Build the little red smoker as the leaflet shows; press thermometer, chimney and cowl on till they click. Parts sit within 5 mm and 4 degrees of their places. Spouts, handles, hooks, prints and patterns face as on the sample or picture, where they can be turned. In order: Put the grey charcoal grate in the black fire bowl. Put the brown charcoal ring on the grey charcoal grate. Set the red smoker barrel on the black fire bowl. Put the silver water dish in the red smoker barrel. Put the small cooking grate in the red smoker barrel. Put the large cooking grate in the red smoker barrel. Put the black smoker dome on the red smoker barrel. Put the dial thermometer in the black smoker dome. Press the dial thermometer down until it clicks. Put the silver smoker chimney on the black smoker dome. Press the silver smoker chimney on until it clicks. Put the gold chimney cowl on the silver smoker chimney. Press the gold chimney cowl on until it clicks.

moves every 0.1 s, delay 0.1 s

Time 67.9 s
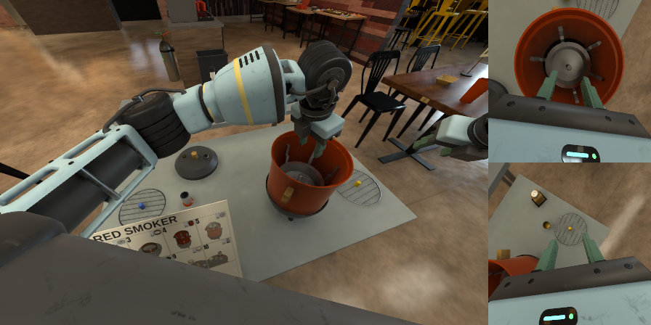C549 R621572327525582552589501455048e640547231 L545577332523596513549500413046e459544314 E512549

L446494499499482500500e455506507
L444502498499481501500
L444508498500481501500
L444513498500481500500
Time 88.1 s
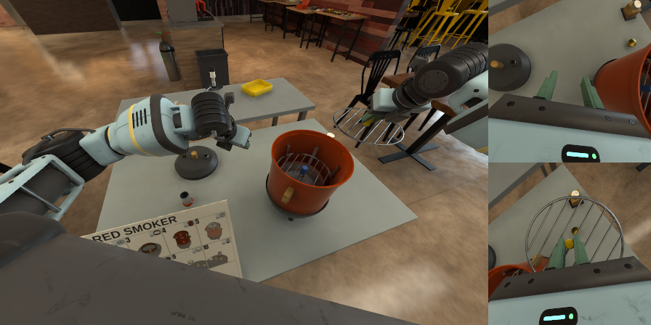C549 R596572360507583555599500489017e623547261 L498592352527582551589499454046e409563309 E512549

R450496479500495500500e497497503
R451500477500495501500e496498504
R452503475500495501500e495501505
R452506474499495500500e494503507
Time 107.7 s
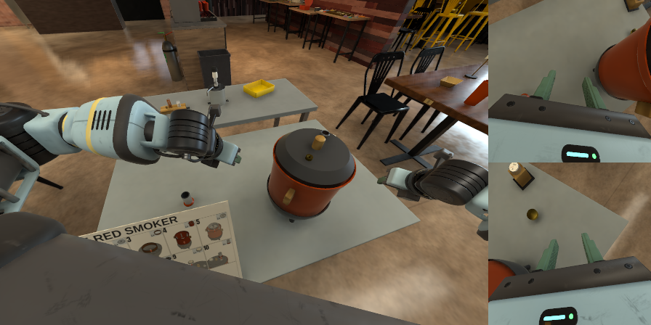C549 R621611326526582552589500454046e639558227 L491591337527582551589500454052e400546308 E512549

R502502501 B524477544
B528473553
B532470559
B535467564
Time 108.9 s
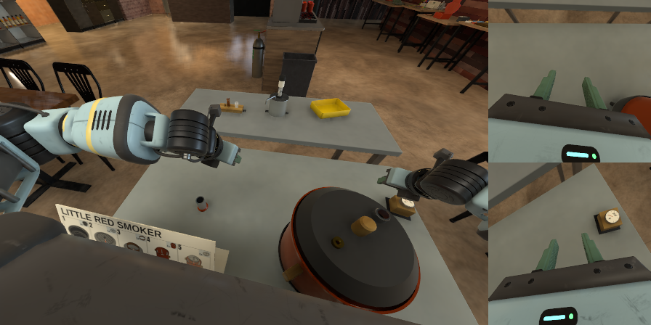C549 R621611326526582551589501454046e638558226 L490592337526582551589500454052e399546308 E512549

B503497507
hold
hold
hold
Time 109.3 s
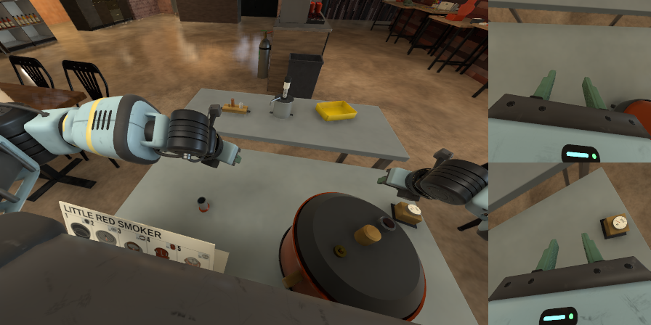C549 R621611326526582551589501454046e640558228 L491592337526582551589500454052e399546308 E512549

hold
hold
hold
R501500499500500500523
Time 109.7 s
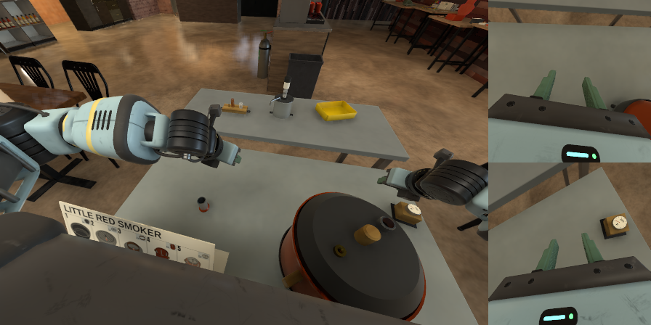C549 R621611326526582551589501454046e639558228 L490592337526582551589500454052e399546308 E512549

R505503499497501501500
R511507498494502503500
R520511496490503505500
R529515493487505507500
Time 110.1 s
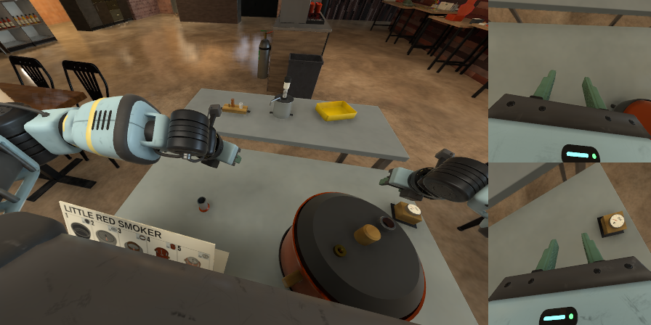C549 R624613325524585546588500452053e639557228 L490592337526582551589500454052e399546308 E512549

R536518492486505508500
R540519491486505508500
R541518491486505508500
R541517491485506509500
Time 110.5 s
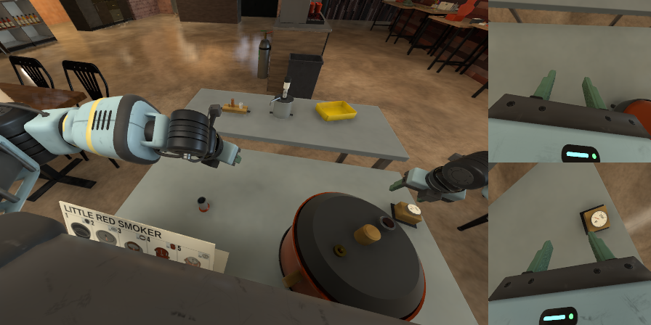C549 R640621322516595525584501446069e638558231 L490592337526582551589500454052e399546308 E512549

R540514492486506508500
R536511493488505507500
R528508494491503506500
R520504495493502504500
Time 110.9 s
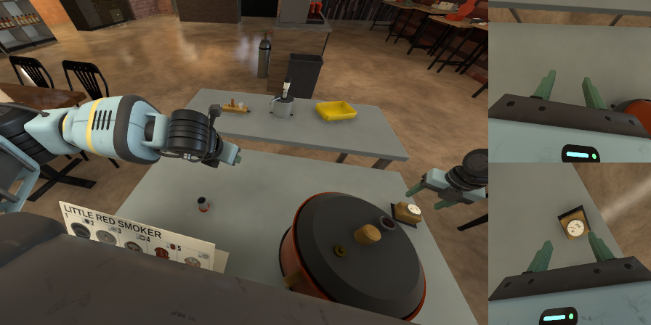C549 R655627319504600506580501440069e634560240 L490592337526582551589500454052e399546308 E512549

R512501497496502502500
R506500498498501501500
R503501499
R502501500
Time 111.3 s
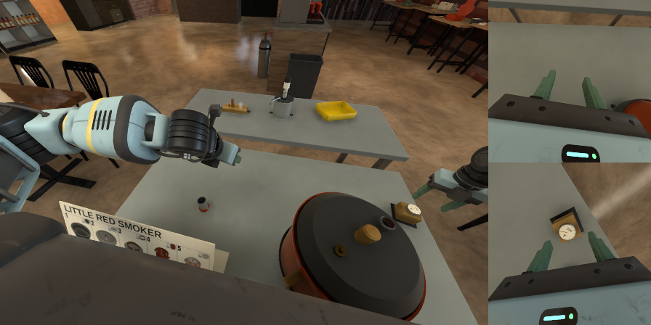C549 R660628317500600500579500439069e631560246 L490592337526582551589500454052e399546308 E512549

hold
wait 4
R500500499
hold
hold
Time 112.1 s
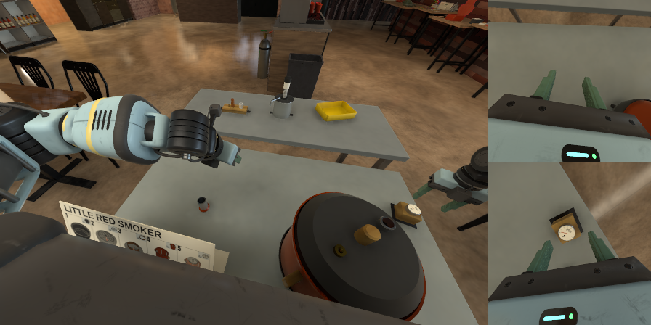C549 R660628317500600500579500439069e631561246 L490592337526582551589500454052e399546308 E512549

hold
R496509501500501501500
R493518501
R494524501
R498524501
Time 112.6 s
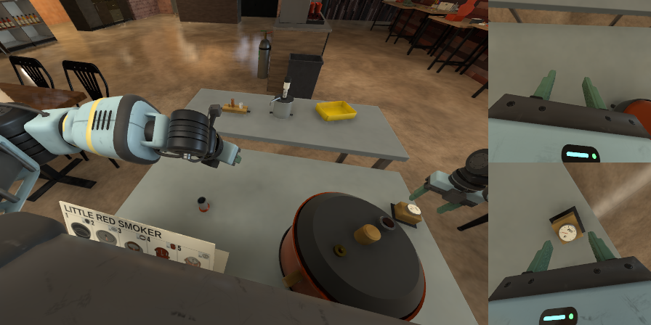C549 R658632318499600500579501438069e630562247 L490592337526582551589500454052e399546308 E512549

R499522500
R500517500
R500511500
R500506500
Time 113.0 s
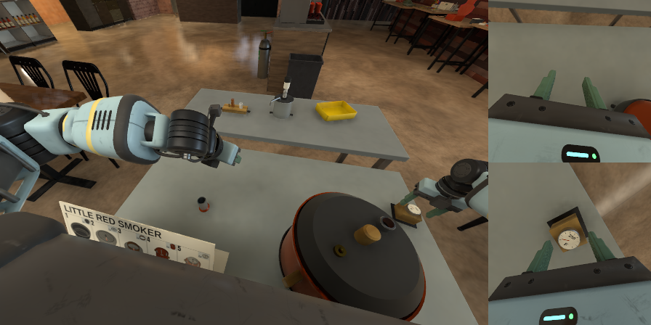C549 R658641318499600500578501438069e628567249 L490592337526582551589500454052e399546308 E512549

hold
R500501500
hold
hold
hold
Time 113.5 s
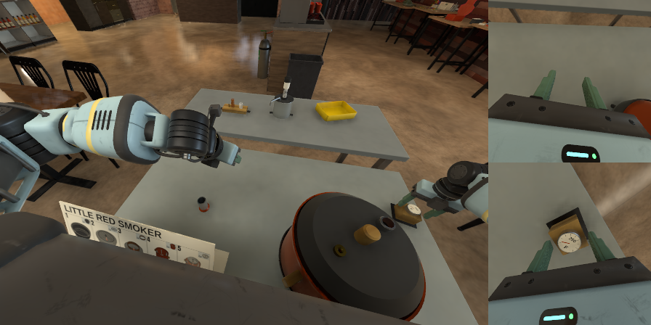C549 R658643318499600500578501438069e627567250 L490592337526582551589500454052e399546308 E512549

R500500500500500500460
R500500500500500500460
R500500500500500500460
R500500500500500500460
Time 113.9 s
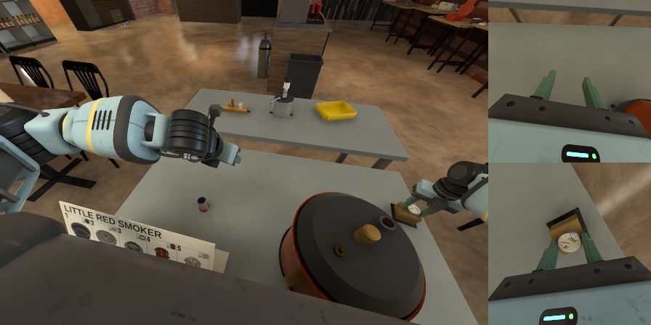C549 R658643318499600500578501438043e627567250 L490592337526582551589500454052e399546308 E512549

R500500500500500500490
R500500500500500500490
R500500500500500500490
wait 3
R500495500
R500485500e506490496
R498477501500499500500e509486494
R494475502500498500500
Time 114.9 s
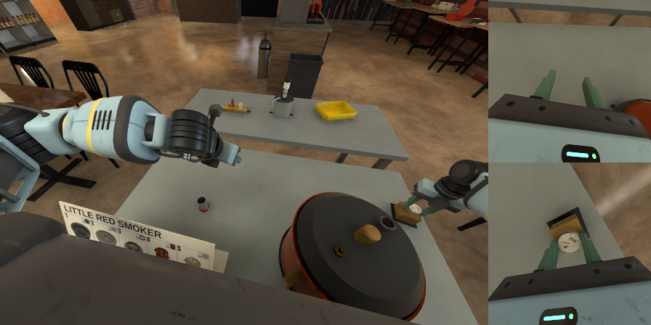C549 R658640318499600500578501438042e628566249 L490592337526582551589500454052e399546308 E512549

R486475504500495500500
R475472508500490501500
R465471510500486501500
R459469510500485500500
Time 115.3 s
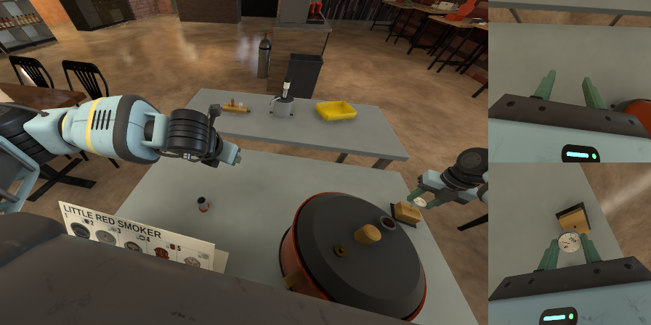C549 R652629319499600500583501445042e631561246 L490591337526582551589500454052e399546308 E512549

R458467508499484500500
R458466507499483501500
R458465505500483501500e500488505
R458465502500483501500e500486504
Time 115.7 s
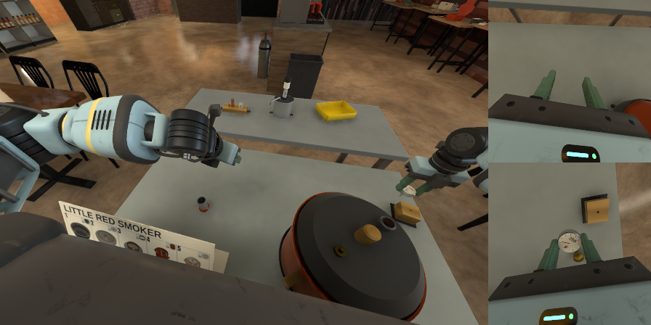C549 R634614323499600500594500467042e633556246 L490591337526582551589500454052e399546308 E512549

R458465499500484500500e500487504
R458466497499484500500e498489507
R458466495499483501500e497490508
R459465494500483501500e497489507
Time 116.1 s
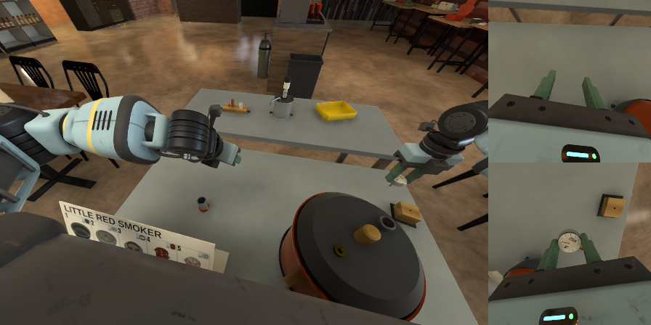C549 R616599323500600500600500491042e632551247 L490592337526582551589500454052e399546308 E512549

R459466491500483500500e497488507
R459466488499483500500
R459467486499482501500
R459467484500482501500
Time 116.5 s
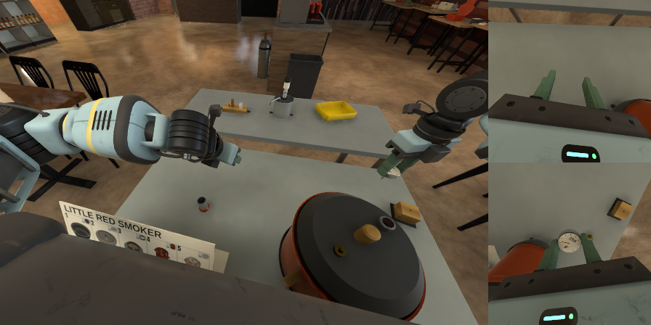C549 R598585319500600500599500517042e631546251 L490592337526582551589500454052e399546308 E512549

R459468482500482501500e495479508
R460469479499482500500e494474508
R461470477499483500500e494474507
R461472475500482501500e493477507
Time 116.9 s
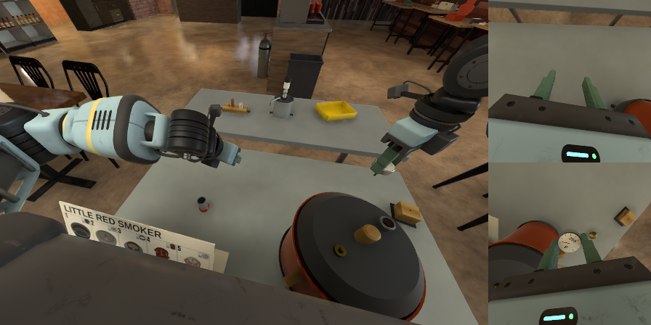C549 R581571311500600500590500543042e629538254 L490592337526582551589500454052e399546308 E512549

R462475472499482501500e492483508
R462476470499481501500e489483510
R462480468500481500500
R463483466500482500500
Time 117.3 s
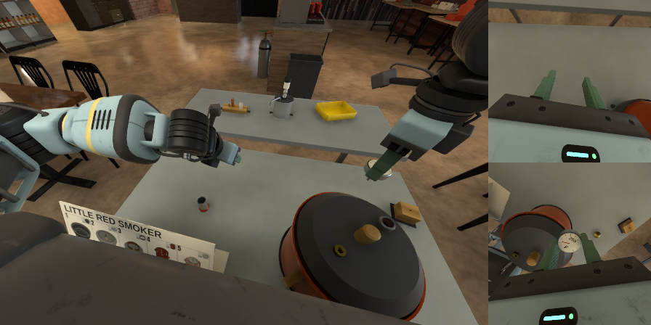C549 R565560299501600499575500566042e625530258 L490592337526582551589500454052e399546308 E512549

R465488465499482501500
R467493464499481501500
R470500464499482501500e487492512
R473505465500483501500e487494511
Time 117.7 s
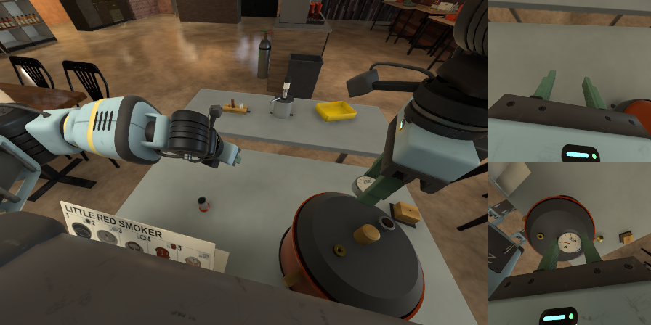C549 R550555284501600500553500585042e619526264 L491592337526582551589500454052e399547308 E512549

R478509469500485501500e487498510
R484510477499488501500e490501509
R490509485499492500500
R495506492500496500500
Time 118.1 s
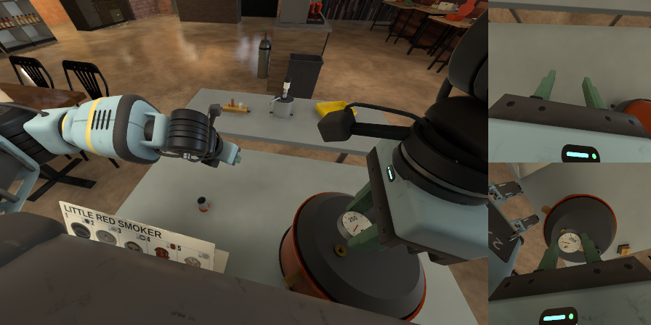C549 R540558271501600500533500594042e614524268 L491591337526582551589500454052e399546308 E512549

R497502497500498500500
hold
hold
R500500500
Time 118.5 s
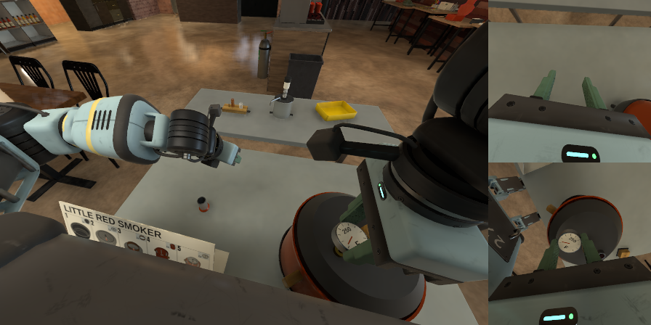C549 R538560268501600500529500596042e613524269 L490591337526582551589500454052e399546308 E512549

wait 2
R505506498
R510511497500499501500
R508513498
R503511499
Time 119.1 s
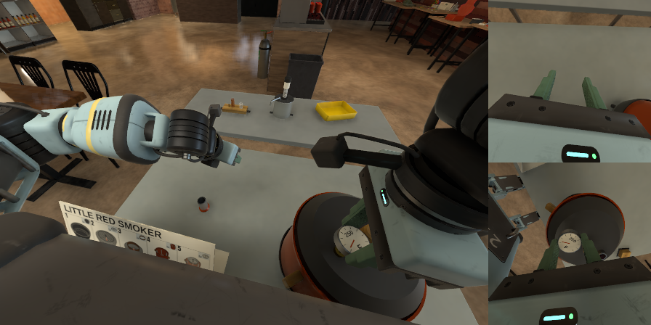C549 R541562268501600500528500596042e615526268 L490591337526582551589500454052e399546308 E512549

R500511500
R501511500
R501508500
R501508499
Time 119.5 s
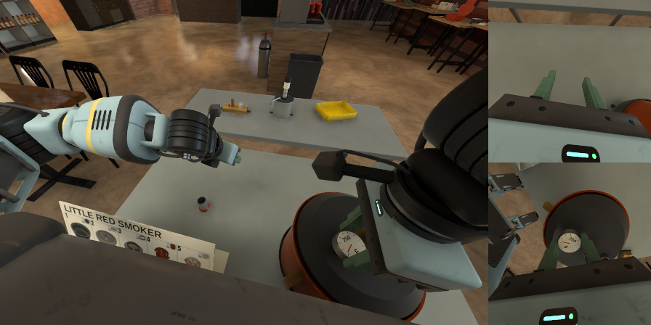C549 R541567268500600500528500596042e617530267 L490591337526582551589500454052e399546308 E512549

R501507500
R501506500
hold
hold
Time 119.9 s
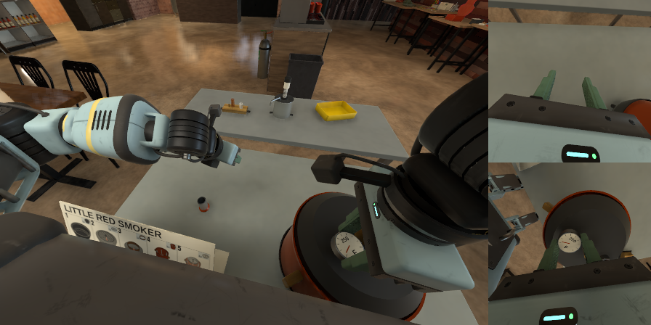C549 R541568268500600500528500596042e617531267 L490592337526582551589500454052e399546308 E512549

hold
hold
R501503500500500499512
hold
hold
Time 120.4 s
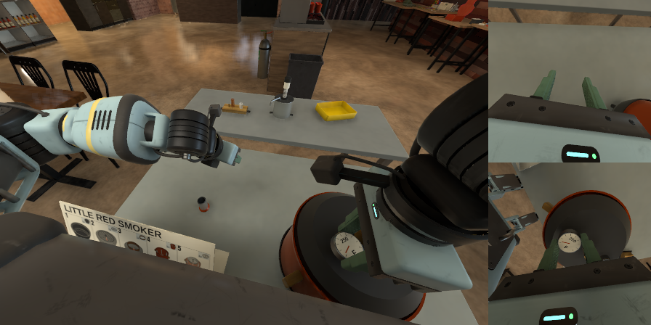C549 R541568268500600500528500596047e617531267 L490591337526582551589500454052e399546308 E512549

hold
R500497500
R500491500
R499488500
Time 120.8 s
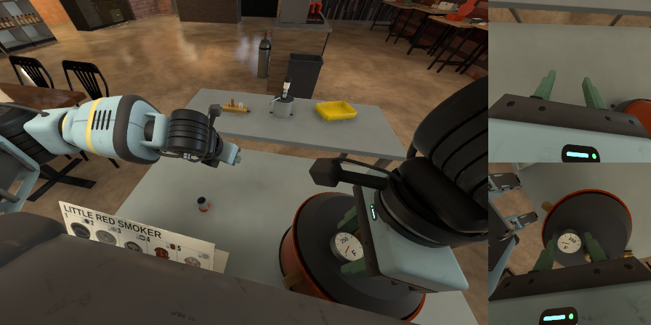C549 R541568268501600500528500596054e617531267 L490591337526582551589500454052e399546308 E512549

R498488501500500501500e499489498
R498492501e499491498
Re499498500
hold
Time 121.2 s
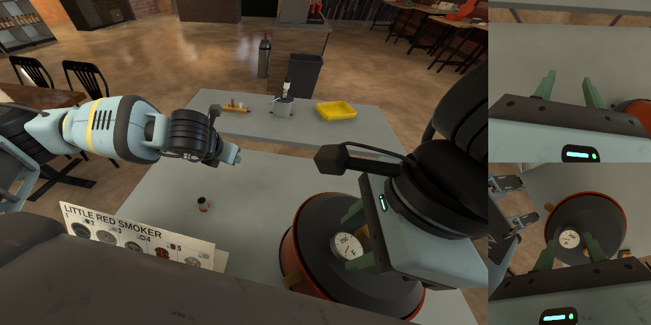C549 R541564268500600500528500596054e616527267 L490592337526582551589500454052e399546308 E512549

hold
R500499500
R500500500500500500463
R500500500
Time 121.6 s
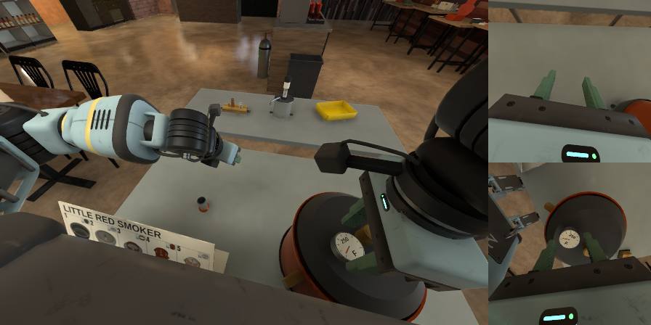C549 R541563268500600500528500596054e616527267 L490591337526582551589500454052e399546308 E512549

hold
hold
hold
hold
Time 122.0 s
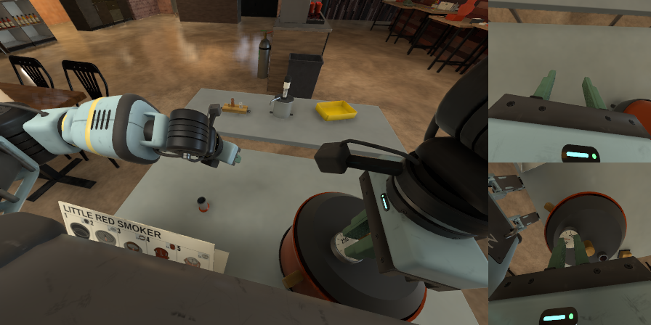C549 R541563268500600500528500596017e616527267 L490591337526582551589500454052e399546308 E512549

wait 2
R500503500
R500509500
R500514500
R500515500
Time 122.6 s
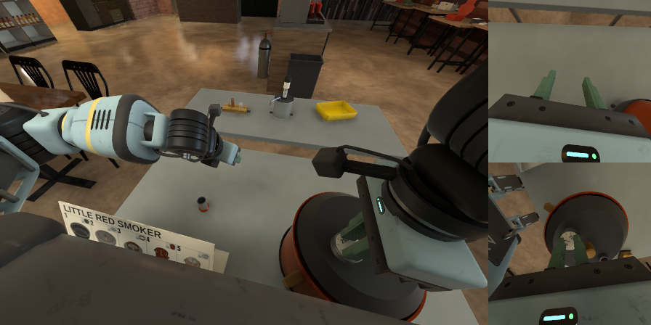C549 R541565268500600500528500596017e616528267 L490591337526582551589500454052e399546308 E512549

R500520500
R500525500
R500524500
hold
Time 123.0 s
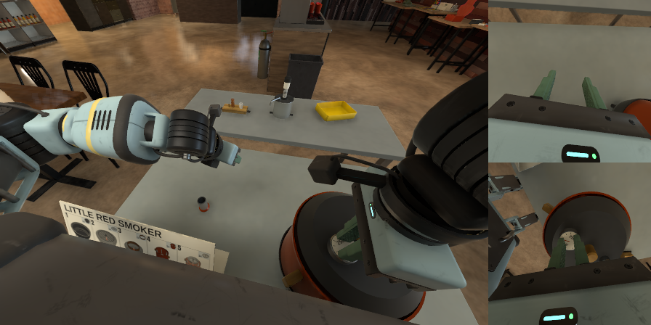C549 R540568268500600500528500596017e616531268 L490591337526582551589500454052e399546308 E512549

R500500501500500500500 L500500501
hold
R500501501
hold
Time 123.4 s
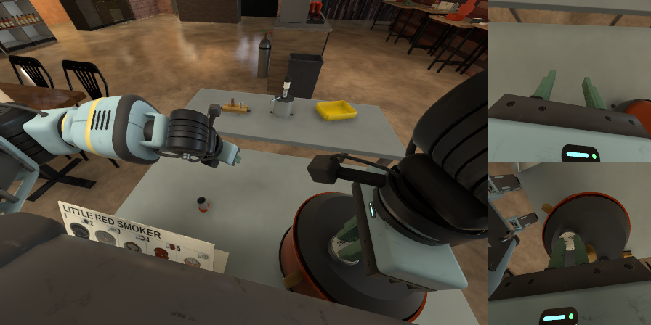C549 R540568268500600500528500596017e616530268 L490591337526582551589500454052e399546307 E512549

hold
R501495500
R501490499
R500488499
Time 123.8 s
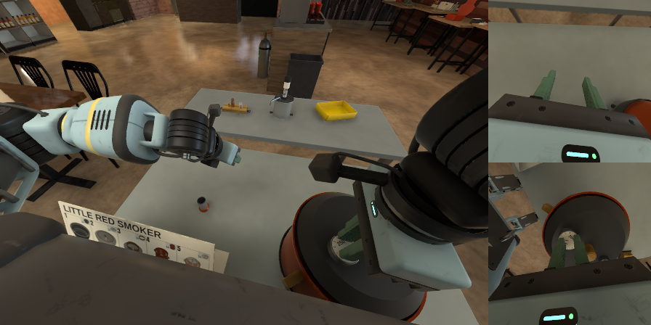C549 R541567268500600500528500596017e616530268 L490591337526582551589500454052e399546307 E512549

R500491500
R500495500
R500498500
hold
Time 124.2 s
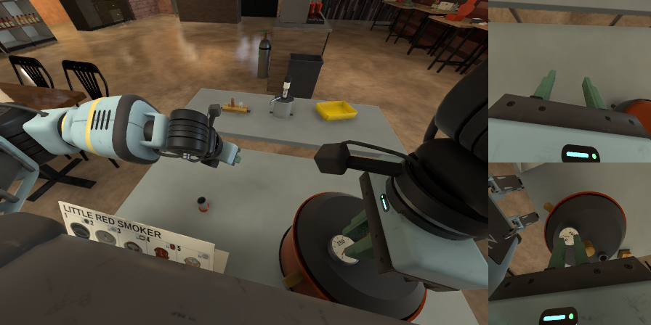C549 R541564268500600500528500596017e616528267 L490591337526582551589500454052e399546308 E512549

hold
R500500500500499500540
R500500500500499500540
R500501500500500500540
R500501500500500500529
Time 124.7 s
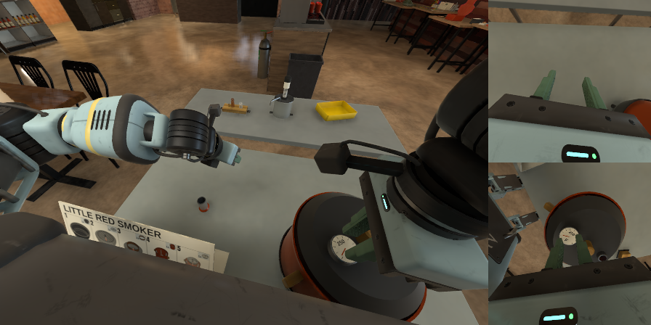C549 R541563268500600501527500596031e616528268 L490591337526582551589500454052e399546308 E512549

hold
hold
R500498500
R500491502500501501500
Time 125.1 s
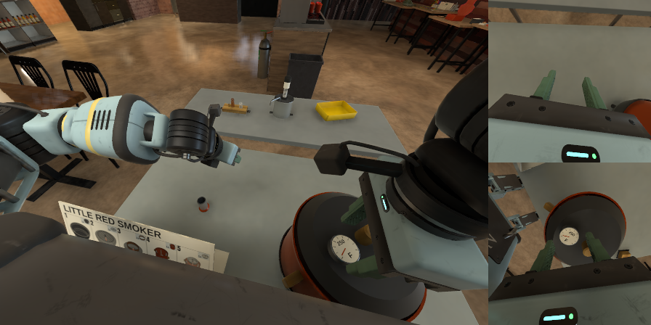C549 R541564268500600501527499596060e616528268 L490591337526582551589500454052e399546308 E512549

R500485504500502501500
R501487509500505502500
R502493515501508503500
R503498523502512505500e509502492
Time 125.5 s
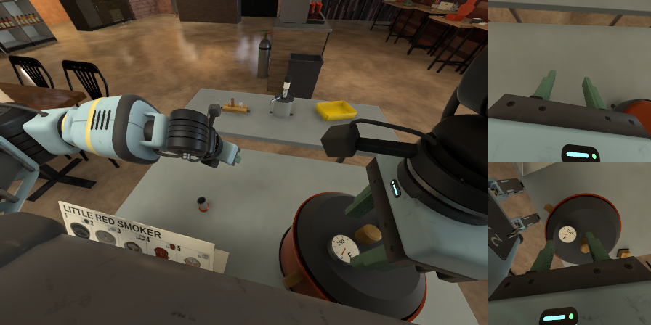C549 R541559270498600501531500595060e616526267 L490591337526582551589500454052e399546308 E512549

R504499529503514506500
R504497533504516507500
R504497534505517507500
R504497535505517507500
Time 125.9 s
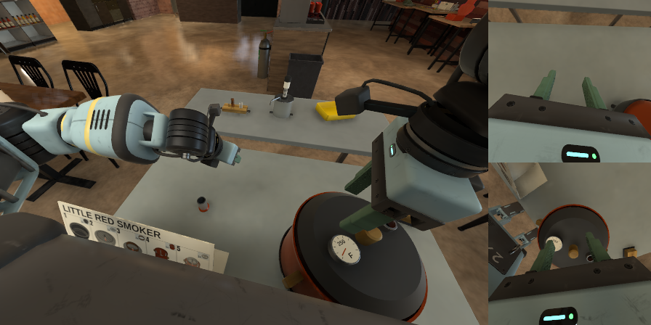C549 R542557281490599506549500587060e620528264 L490591337526582551589500454052e399546307 E512549

R505497535505516507500
R505496535506516506500e504502496
R505496535506517505500e503499497
R506496536506517505500e501500499
